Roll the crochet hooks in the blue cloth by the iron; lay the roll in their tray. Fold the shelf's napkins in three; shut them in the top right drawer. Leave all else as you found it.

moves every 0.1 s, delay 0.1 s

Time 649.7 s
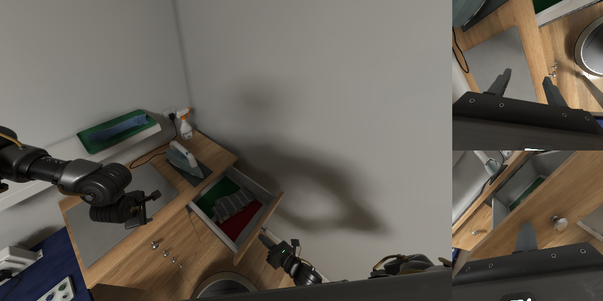C545 R537692304441535573580539546000e621625259 L423646314496593538528537411066e374553303 E495545

R494500506
R494500506e495502507
R495501505
R493501506
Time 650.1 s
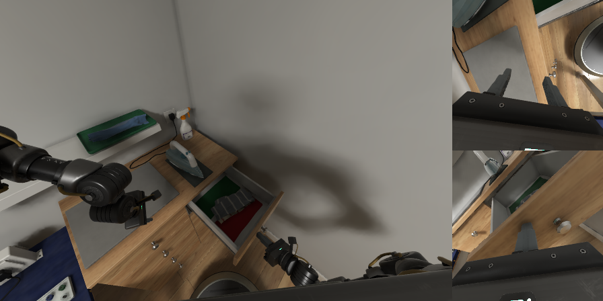C545 R536692306441534573580539546000e620626261 L423646314496593538528537412066e374553304 E495545

R491501508
R489501510
R486502512 L497502501
R486502513
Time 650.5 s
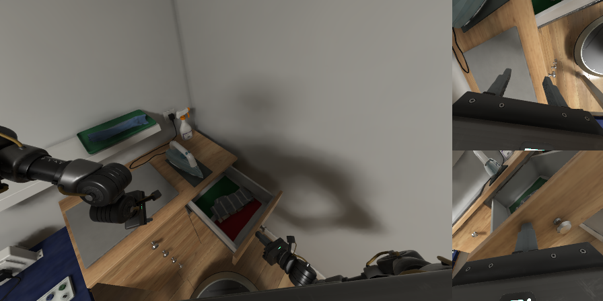C545 R534692307441534573580539546000e619626262 L423646314495592538528538412066e373553304 E495545

R485502513
R485502513 L499501502
R483502515
R482502517
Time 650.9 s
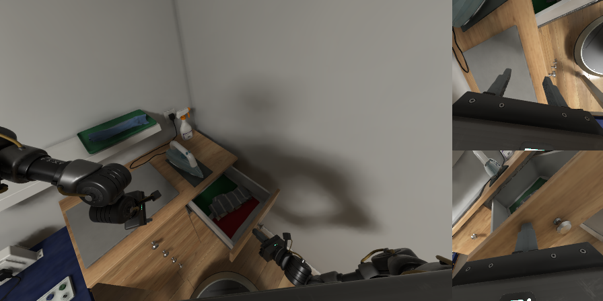C545 R531692310441534573580539546000e617627264 L423646314495592538528537412066e373554304 E495545

R479502519499500499500 L499501502
R477502521498500499500
R475502523
R475502524
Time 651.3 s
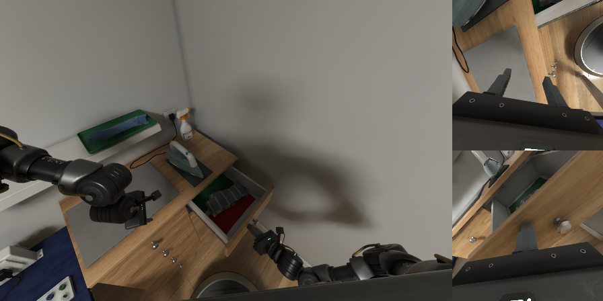C545 R524692317441535573580539546000e612629268 L423646314495592538528537412066e373554304 E495545

R474503524499500499500
R474503525
R474503524
R475503524499500498500
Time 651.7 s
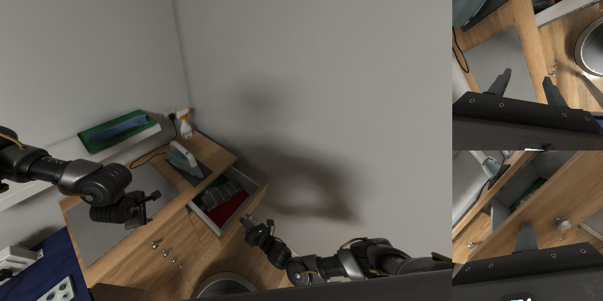C545 R517692324441535573580540545000e607631272 L423646314495592538528538412066e373554304 E495545

R475503524e480502519
R474503525
R474503525498499499500
R474503525
